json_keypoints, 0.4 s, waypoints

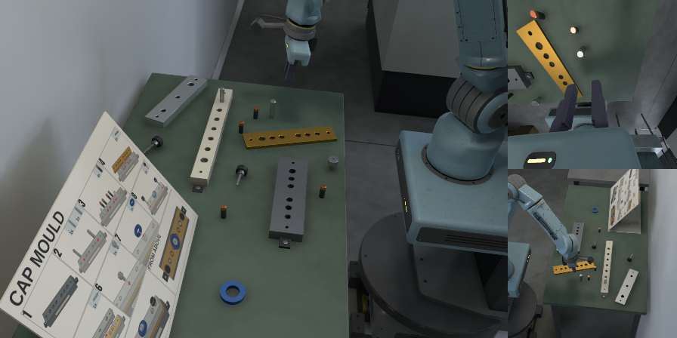R 483 -59 126, 14 1 -99, 15 -99 1, 23. Camera 470 983 724, 6 -75 -66, -99 -12 5
{"arm": {"points": [466.2, -60.2, 244.7, 479.6, -37.3, 125.7, 486.1, -79.8, 126.1]}}

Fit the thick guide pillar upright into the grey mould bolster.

{"arm": {"points": [485.4, -46.1, 218.6, 499.4, -19.3, 100.5, 511.3, -60.6, 100.4]}}
